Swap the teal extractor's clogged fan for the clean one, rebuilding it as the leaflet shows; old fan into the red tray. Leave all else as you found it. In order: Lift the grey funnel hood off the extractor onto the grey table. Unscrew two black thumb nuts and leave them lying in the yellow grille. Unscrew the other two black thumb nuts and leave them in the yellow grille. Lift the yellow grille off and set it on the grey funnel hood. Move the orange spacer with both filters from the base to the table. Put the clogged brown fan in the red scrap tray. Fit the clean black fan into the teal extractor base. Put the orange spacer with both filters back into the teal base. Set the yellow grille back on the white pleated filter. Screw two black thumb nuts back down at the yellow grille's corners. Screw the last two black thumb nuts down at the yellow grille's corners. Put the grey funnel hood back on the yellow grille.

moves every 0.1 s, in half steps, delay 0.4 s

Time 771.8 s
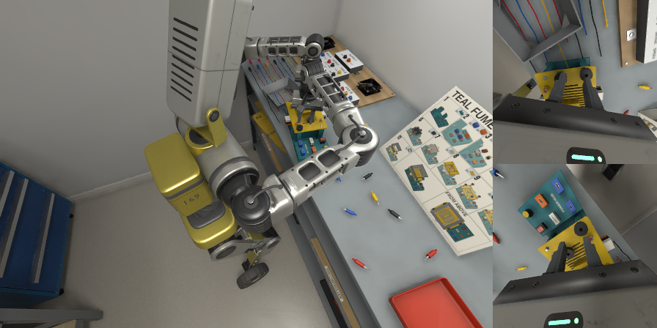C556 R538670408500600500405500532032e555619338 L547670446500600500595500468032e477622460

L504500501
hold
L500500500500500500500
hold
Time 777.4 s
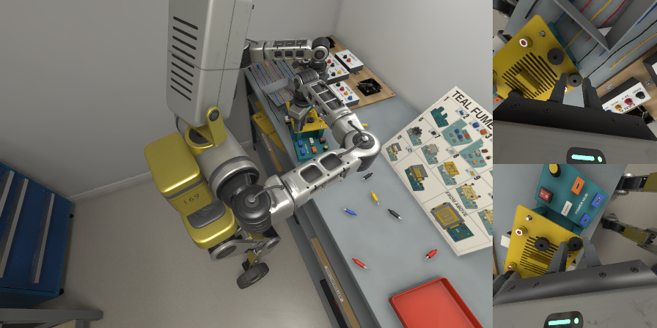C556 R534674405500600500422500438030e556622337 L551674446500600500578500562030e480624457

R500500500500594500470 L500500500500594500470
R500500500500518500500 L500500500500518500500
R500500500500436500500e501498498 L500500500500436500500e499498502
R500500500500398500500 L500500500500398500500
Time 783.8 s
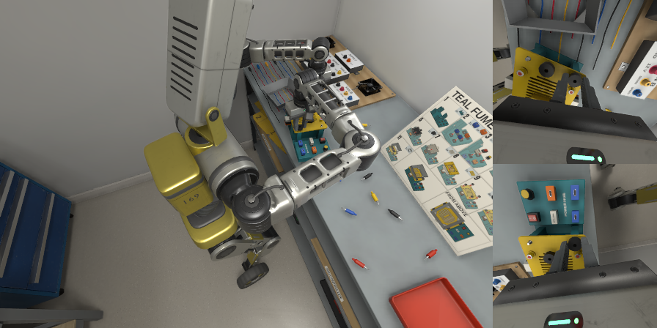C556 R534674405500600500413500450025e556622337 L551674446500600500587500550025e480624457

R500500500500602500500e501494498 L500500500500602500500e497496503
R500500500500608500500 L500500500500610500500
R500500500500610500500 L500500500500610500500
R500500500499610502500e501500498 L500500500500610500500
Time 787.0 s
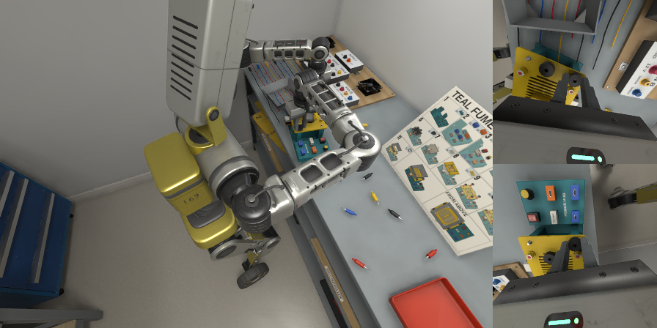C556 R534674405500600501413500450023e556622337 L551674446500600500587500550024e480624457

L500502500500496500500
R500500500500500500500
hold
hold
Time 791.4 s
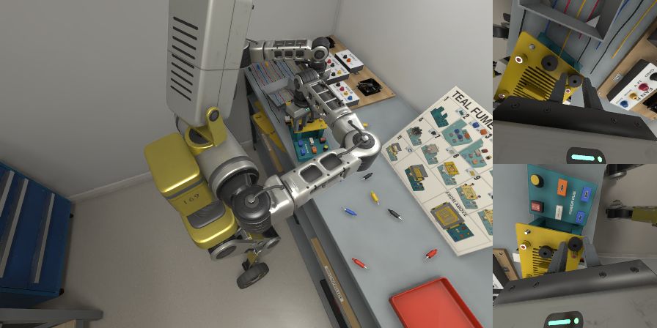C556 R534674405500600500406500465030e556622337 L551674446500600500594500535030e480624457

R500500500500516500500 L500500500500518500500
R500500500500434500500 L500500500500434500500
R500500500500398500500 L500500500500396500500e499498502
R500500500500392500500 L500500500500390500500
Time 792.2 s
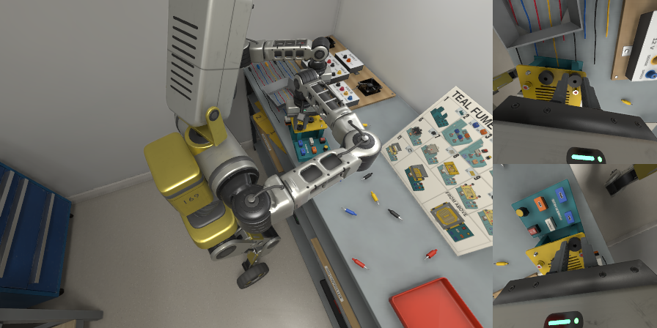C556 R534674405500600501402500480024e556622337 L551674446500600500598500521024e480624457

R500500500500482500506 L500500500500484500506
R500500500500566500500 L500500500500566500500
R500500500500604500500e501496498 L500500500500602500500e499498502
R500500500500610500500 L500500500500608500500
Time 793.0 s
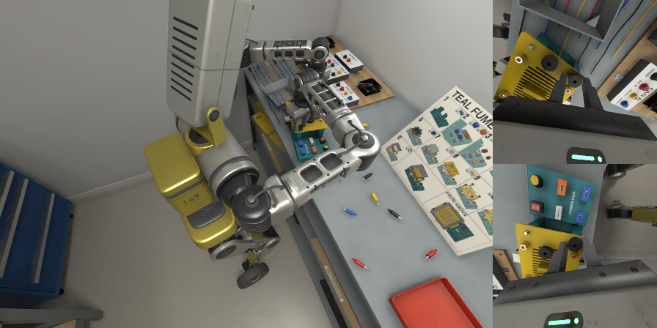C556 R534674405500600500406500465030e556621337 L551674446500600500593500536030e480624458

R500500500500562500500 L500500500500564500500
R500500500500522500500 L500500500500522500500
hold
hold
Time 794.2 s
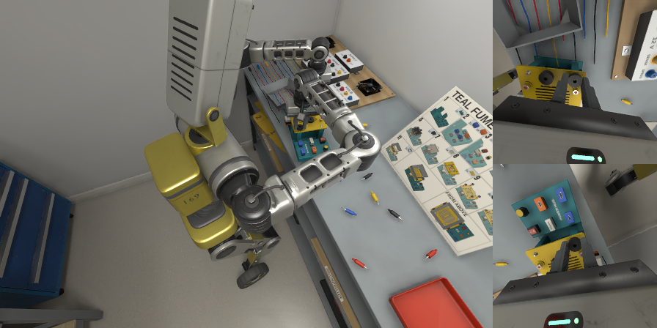C556 R534674405500600500402500480023e556621337 L551674446500600500598500520025e480624458

R500500500500482500507 L500500500500482500505
R500500500500566500500e501498498 L500500500500566500500
R500500500500602500500 L500500500500604500500
R500500500500610500500 L500500500500610500500e499496502
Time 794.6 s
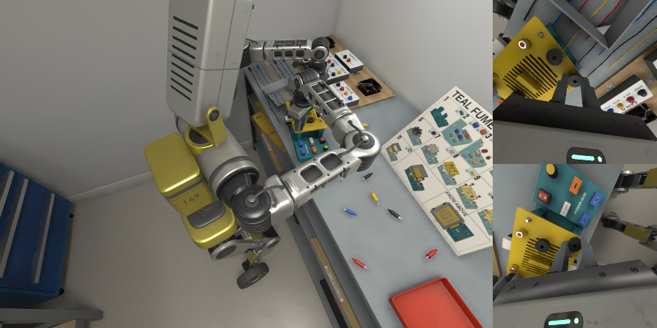C556 R534674405500600500446500416032e556622337 L551674446500600500554500584025e480624458

R500500500500610500500 L500500500500610500500
R500500500500610500500e501496498 L500500500500610500500
R500500500500610500500 L500500500500608500500
R500500500500594500470 L500498500500594500470e499496502
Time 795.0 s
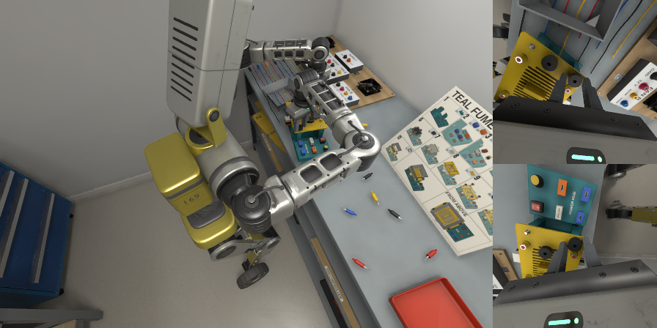C556 R534674405500600500406500465030e556622337 L551674446500600500594500535030e480624458

R500500500500518500500 L500500500500518500500
R500500500500436500500 L500500500500434500500
R500500500500396500500e501498498 L500500500500396500500
R500500500500390500500 L500500500500390500500e499498502
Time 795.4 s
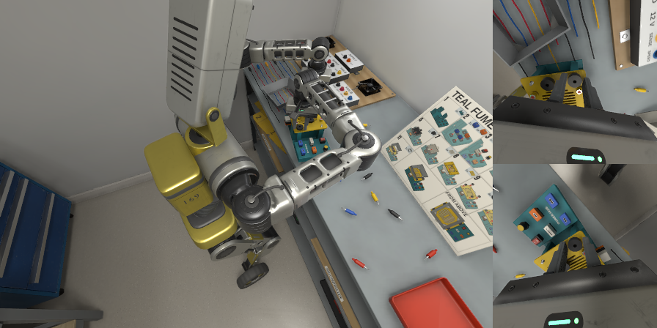C556 R534674405500600500409500541025e556621337 L551674446500600500591500458025e480624458

R500500500500390500500 L500500500500390500500
R500500500500390500500 L500500500500390500500
R500500500500390500500 L500500500500390500500e502498501
R500500500500406500510 L500500500500406500510
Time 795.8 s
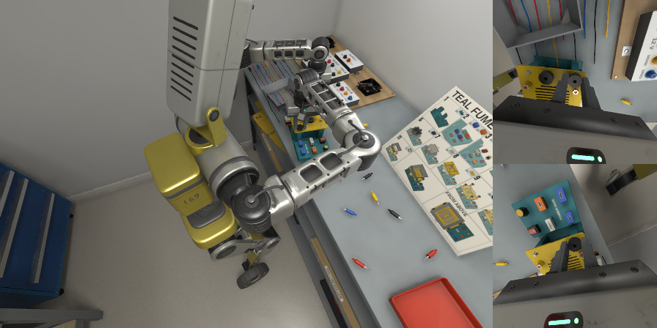C556 R534674405500600500402500479025e556621337 L551674446500600500598500521024e480624458

R500500500500482500506 L500500500500484500506
R500500500500564500500 L500500500500566500500
R500500500500602500500e501496498 L500500500500602500500
R500500500500610500500 L500502500500610500500e499496502
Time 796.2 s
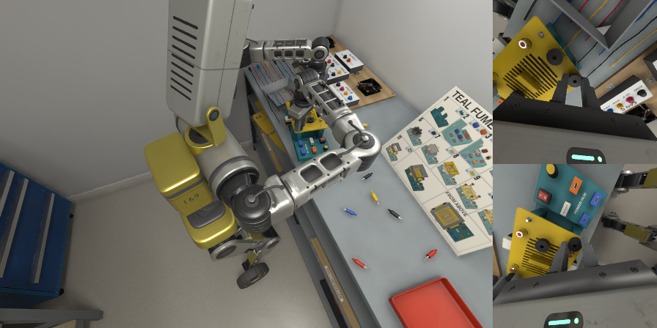C556 R534674405500600500446500416025e556622337 L551674446500600500554500584024e480624458

R500500500500610500500 L500500500500610500500
R500500500500610500500 L500498500500610500500
R500500500500610500500e500496500 L500500500500610500500
R500500500500594500470 L500500500500594500470
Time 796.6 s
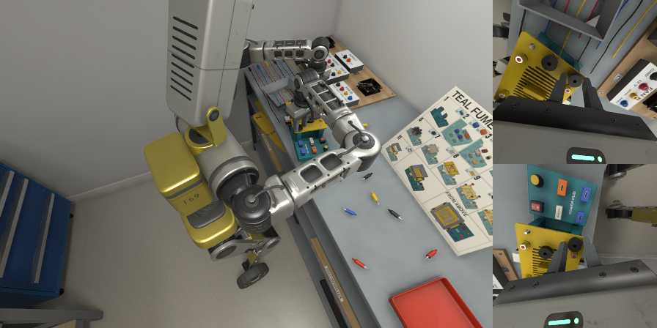C556 R534674405500600500406500465031e556621337 L551674446500600500594500535030e480624458

R500500500500518500500 L500502500500516500500
R500502500500436500500 L500502500500434500500
R500502500500398500500 L500500500500398500500e499498502
R500502500500390500500e501500498 L500500500502392501500
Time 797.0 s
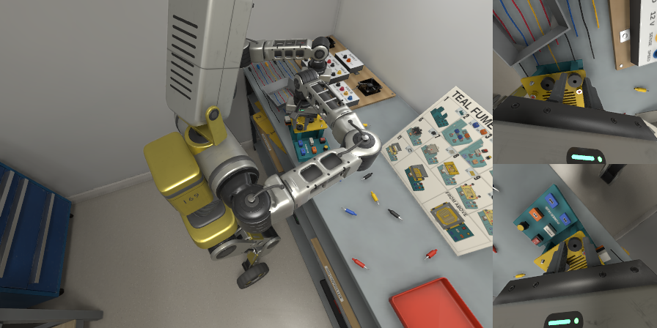C556 R534674405500600500409500541025e556621337 L551674446500600500591500458030e480623457

R500502500498388499500 L500500500502390501500
R500502500498388499500 L500500500500390500500e499500502
R500502500500390500500 L500500500500390500500
R500502500500406500510 L500500500500406500510
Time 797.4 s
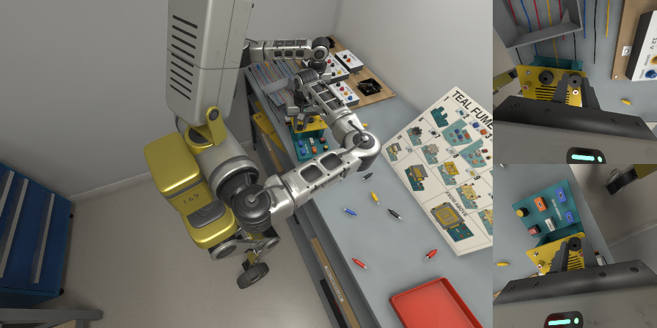C556 R534674405500600501402500480025e556622337 L551674446500600500598500520024e480624457

R500502500500482500505 L500500500500482500506
R500500500500564500500e501494498 L499500502500564500500e499496504
R500500500500602500500 L500500500500602500500
R500500500500610500500 L500500500500610500500
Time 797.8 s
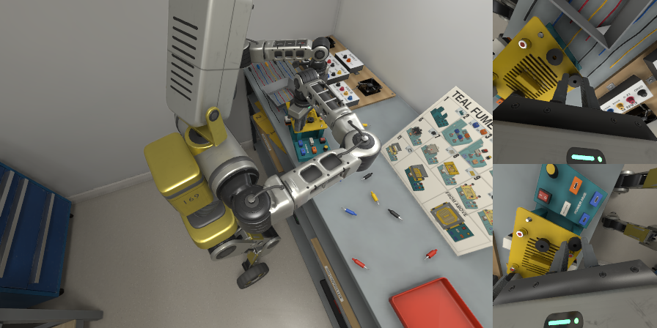C556 R534674405500600500446500416035e556622337 L551674446500600500554500584034e480624457

R500500500500610500500e501496498 L500500500500610500500e497498503
R500500500500610500500 L500500500500610500500
R500500500500610500500 L500498500500610500500
R500500500500602500500 L500500500500602500500
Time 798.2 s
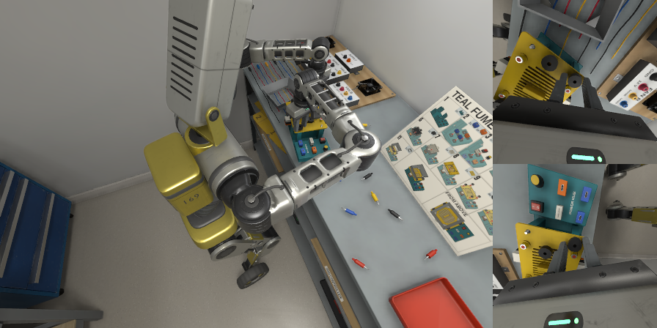C556 R534674405500600500407500464030e556622337 L551674446500600500594500535030e480624457

R500500500500564500500e501496498 L500500500500564500500
L500500500500522500500e499494502
R500500500500504500500
R500500500
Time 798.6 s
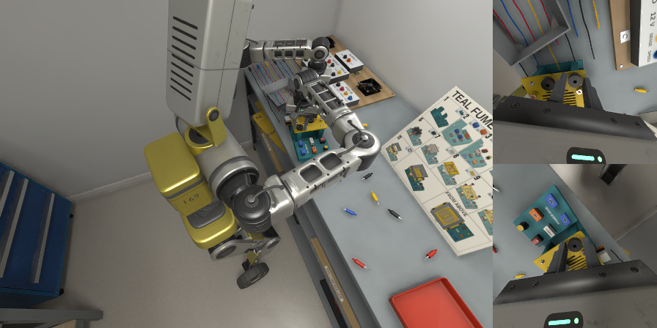C556 R534674405500600500410500543030e556622337 L551674446500600500590500457030e480624457

R500500500 L500502500500500500500
hold
hold
hold
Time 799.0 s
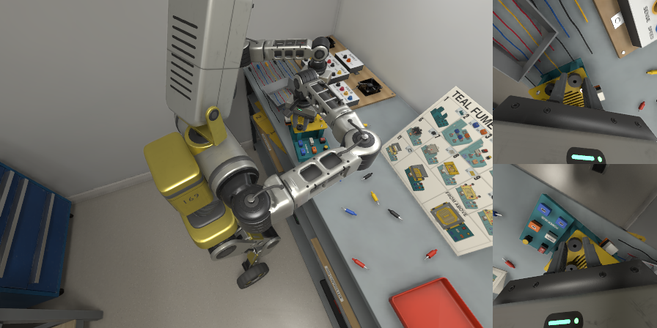C556 R534674405500600500415500553030e556621337 L551674446500600500585500448030e480623457

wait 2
R500500500500454500470 L500500500500454500470
R500500500500406500500 L500500500500408500500
R500500500500390500500 L500500500500392500500e499500502
R500500500500390500500 L500500500500390500500
R500500500500390500500e501498498 L500500500500390500500
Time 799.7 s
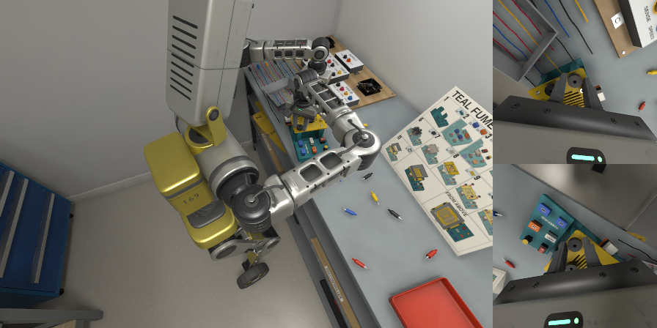C556 R534674405500600500408500540024e556621337 L551674446500600500592500460025e480623457

R500500500500390500500 L500500500500390500500e499498502
R500500500500390500500 L500500500500390500500
R500500500500406500510 L500500500500404500510
R500500500500484500506 L500500500500482500505
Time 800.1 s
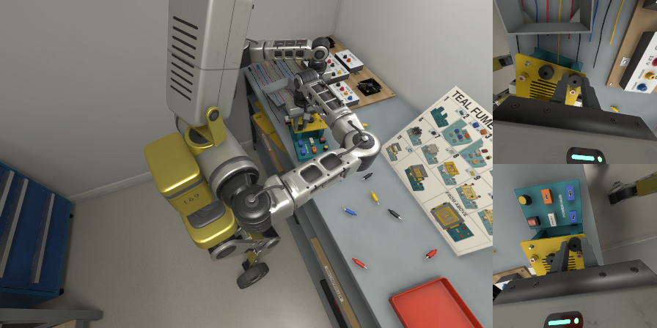C556 R534674405500600500409500459024e556622337 L551674446500600500592500540025e480624457

R500500500500566500500 L500500500500566500500e499496502
R500500500500602500500 L500500500500604500500
R500500500500608500500e501496498 L500500500500610500500
R500500500500610500500 L500500500500610500500
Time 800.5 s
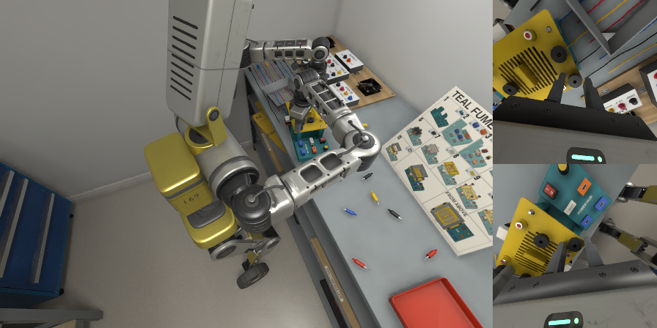C556 R534674405500600500442500418030e556622337 L551674446500600500558500582030e480624457

R500500500500610500500 L500500500500610500500
R500500500500610500500e501496498 L500500500500608500500e497498503
R500500500500594500470 L500500500500594500470
R500500500500518500500 L500500500500518500500
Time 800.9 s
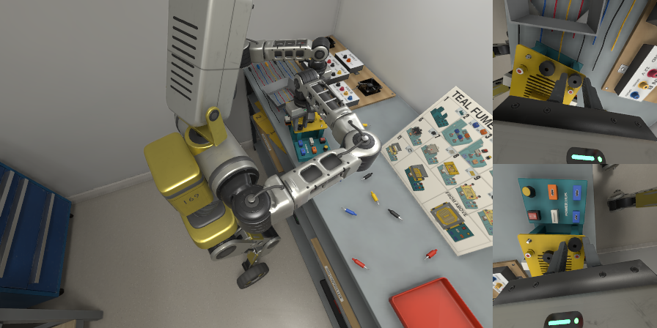C556 R534674405500600500401500485030e556622337 L551674446500600500599500515030e480624457

R498500499500434500500 L500500500500434500500e499498502
R500500500500396500500 L500500500500396500500
R500500500500390500500 L500500500500390500500
R500500500500390500500e500498500 L500500500500390500500e499498502
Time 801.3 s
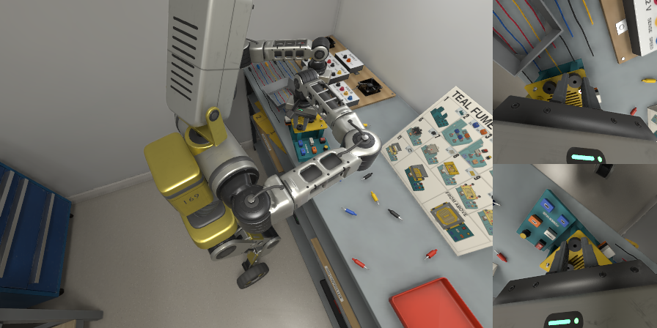C556 R534674405500600500407500538023e556621337 L551674446500600500593500462024e480624457

R500500500500390500500 L500500500500390500500
R500500500500390500500 L500500500500390500500
R500502500500406500510 L500500500500406500510
R500502500500482500507e500498500 L500500500500484500506e499496502
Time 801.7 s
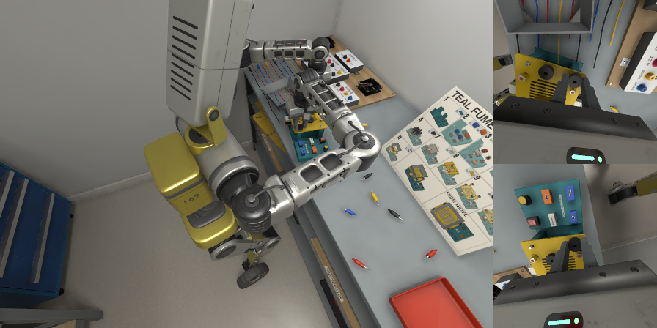C556 R534674405500600500409500459023e556622337 L551674446500600500591500541024e480624457

R498502499500566500500 L500500500500566500500
R500498500500604500500 L500500500500602500500
R500498500500610500500e500496500 L500500500500608500500
R500500500500610500500 L500500500500610500500
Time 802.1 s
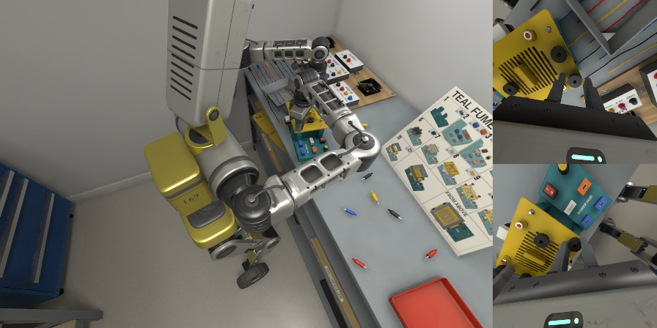C556 R534674405500600500443500418031e556622337 L551674446500600500558500582032e480624457

R500500500500610500500 L500500500500610500500
R500502500500608500500e498494501 L500502500500610500500
R500500500500594500470 L500500500500596500470e499498502
R500498500500518500500 L500498500500518500500
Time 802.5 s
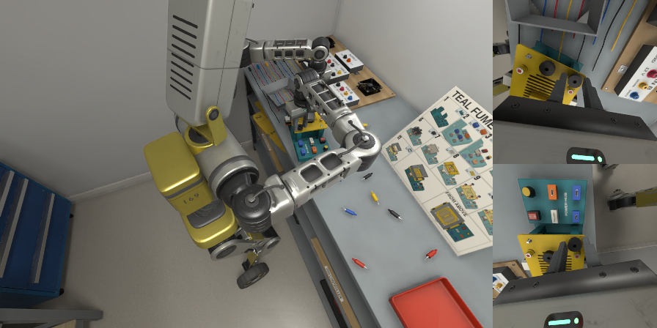C556 R534674405500600501401500485030e556621337 L551674446500600500599500515030e480623457

R500498500500434500500 L500494500501434498500
R498500499500396500500 L501498498501396498500e499498502
R498498499500390500500 L501496498500390500500
R499498498499390502500 L501494498500390500500
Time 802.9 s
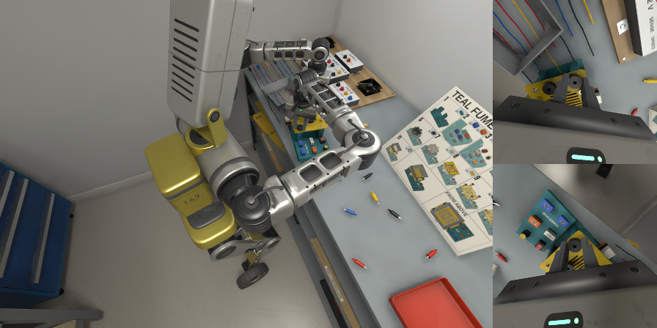C556 R534674406500600500407500538024e556620337 L551675446500600500593500462023e480624457

R498498499499390502500 L501496498501390498500e499496502
R498498499498390499500 L501496498501390498500
R499498498498406499510 L501496498500406500510
R499498498499482502506 L499496498500484500507
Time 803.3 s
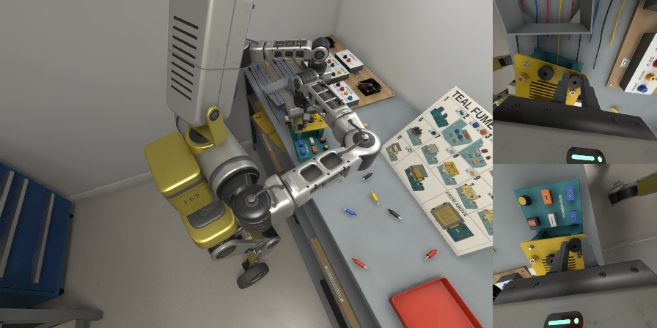C556 R534674406500600501409500459024e556621337 L551675446500600500591500541023e480624457

R500500500499566502500 L500498500500566500500
R500502500500604500500e500496500 L499502502500602500500e499496502
R500502500500610500500 L500502500500608500500
R500500500500610500500 L498500499500610500500
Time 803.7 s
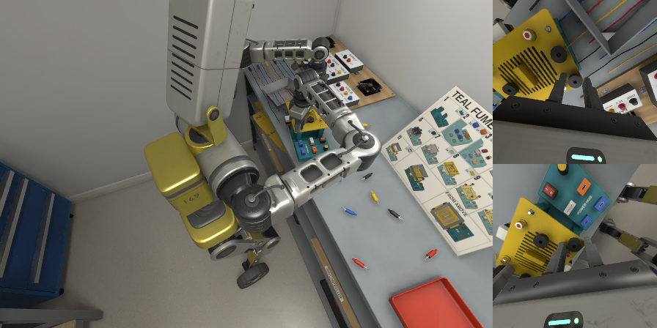C556 R534674405500600500443500418030e556622337 L551674446500600500558500581032e480624457

R500500500500610500500e500496500 L500502500500610500500
R500500500500610500500 L500500500500610500500
R500500500500594500470 L500500500500594500470
R500500500500516500500 L500502500500518500500
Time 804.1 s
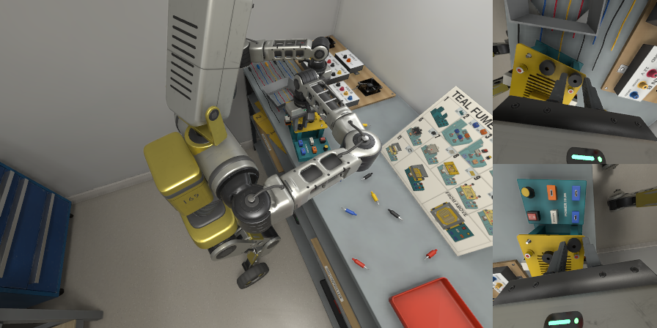C556 R534674405500600501401500485030e556622337 L551674446500600500599500515030e480624457

R500500500500434500500e500496500 L502502501500436500500e499498502
R500500500500398500500 L500502500500396500500
R500500500498390499500 L500502500500388500500
R498500499498390499500 L499502502500388500500
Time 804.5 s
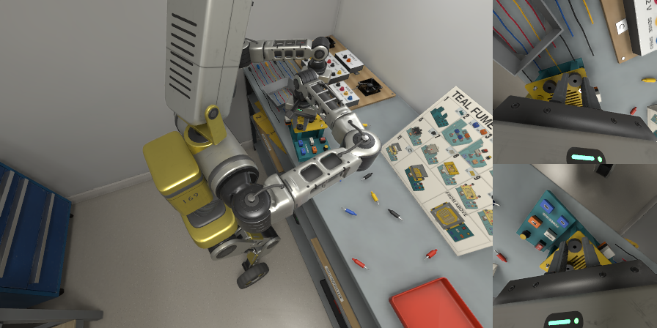C556 R534674405500600500407500537025e556622337 L551674446500600500592500462025e480624457

R498500499500390500500e500500500 L499502502500390500500e499498502
R498500499500390500500 L498502501502390501500
R498500499500396500500 L498502499502396501500
R496500499500436500500 L498502499500436500500
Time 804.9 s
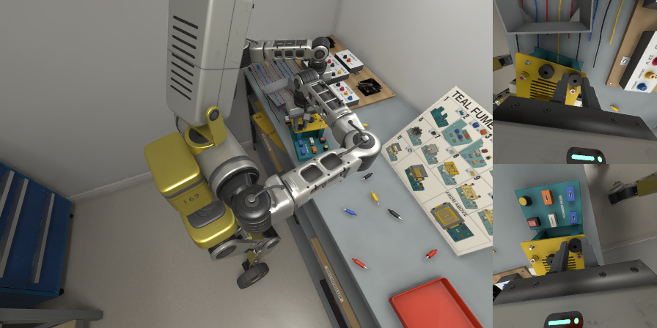C556 R534674405500600500409500460025e556622337 L552674446500600500591500540025e480624457

R496500499500478500500 L498502499500478500500
hold
hold
R496500499500546500510 L496502499500548500510
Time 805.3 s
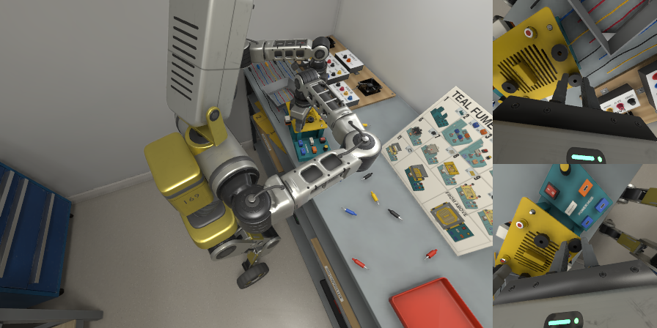C556 R534674406500600500455500411025e556622337 L552674446500600500545500589025e480624457

R496500499500592500505e498502499 L496502499500594500506e499494502
R500500500500610500500e501492498 L500500500500610500500
R500500500500610500500 L502498501500610500500
R500498500500610500500 L500500500500610500500
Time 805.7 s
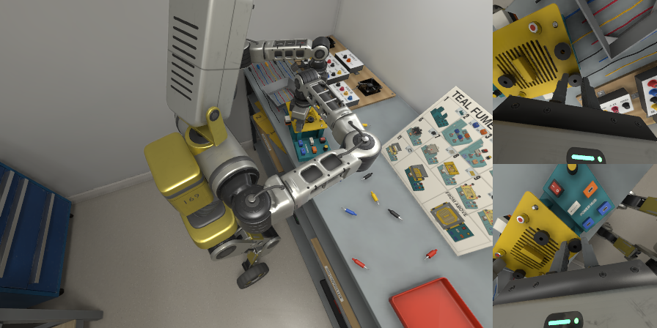C556 R534674405500600500445500416035e556622337 L551674446500600500555500583035e480624458

R500502500500610500500e501498498 L500502500500610500500
R502500501500610500500 L500500500500610500500
R500500500500594500470 L500498500501594498469
R498500499500518500500 L500500500501516498500
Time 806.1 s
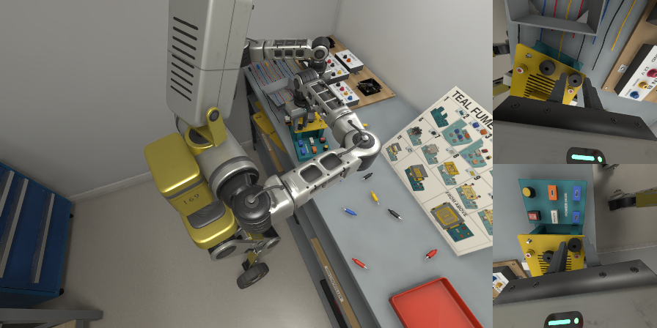C556 R533674405500600500401500484030e556622337 L551674446500600500599500515031e480623457

R500500500500436500500e501498498 L500500500500434500500e500496500
R500500500499396502500 L500500500500398500500
R500500500500390500500 L500500500500390500500
R498500499500390500500e500500500 L500500500500390500500
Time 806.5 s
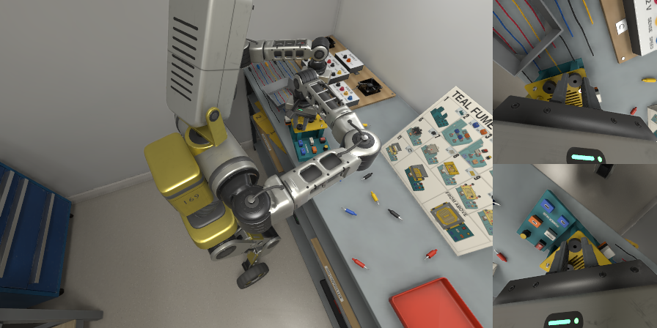C556 R534674405501600500407500538025e556621337 L551674446500600500593500462025e480624458

R498500499500390500500 L500500500500390500500e502498501
R498500499500390500500 L498500499500390500500
R498500499500404500510 L498500499500406500510
R498500499500482500506 L498500499500482500505
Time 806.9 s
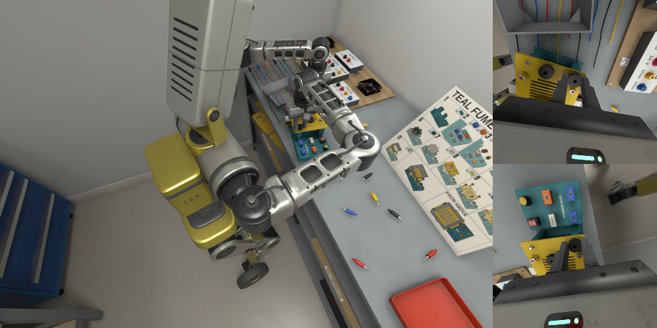C556 R534674405500600500409500459025e556622337 L552674446500600500591500540025e480624457

R498500499500566500500 L500500500500564500500e499496502
R500500500500604500500 L500500500500604500500
R500500500500610500500e501496498 L500500500500610500500
R500500500500610500500 L500500500500610500500
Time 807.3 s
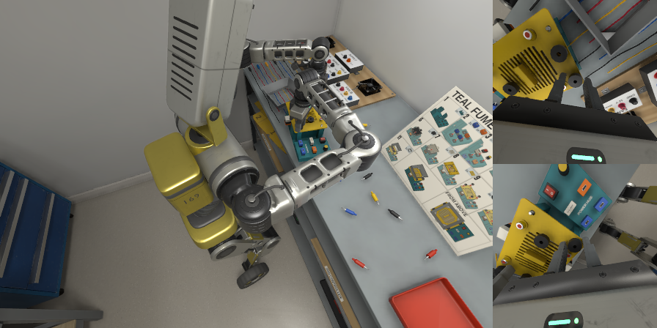C556 R534674405500600500443500418031e556622337 L551674446500600500558500582030e480624457

R500500500500610500500e501496498 L500500500500610500500
R500500500500610500500 L500500500500610500500e499496502
R500500500500594500470 L500500500500594500470
R500500500500516500500 L500498500500518500500
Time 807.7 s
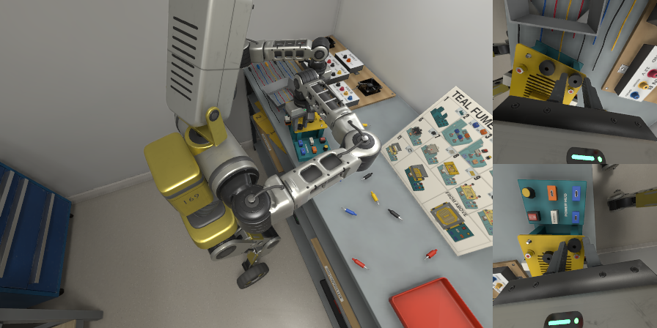C556 R534674405500600500401500485031e556622337 L551674446500600500599500515030e480624457

R500502500500434500500 L500500500500434500500
R500500500500398500500e501500498 L500500500500396500500e499498502
R500500500500390500500 L500500500500390500500
R500500500500390500500 L500500500500390500500
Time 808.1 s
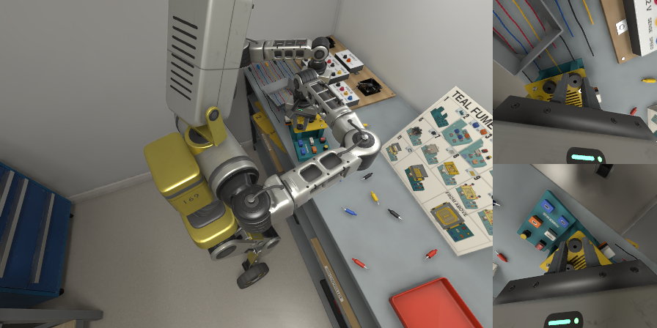C556 R534674405500600500407500537024e556621337 L551674446500600500593500462024e480624457

R500500500500390500500 L500500500500390500500e502498501
R498500499500390500500 L500500500500390500500
R498502499500406500510 L500500500500406500510
R498502499499482502506e500498500 L498500499500484500506
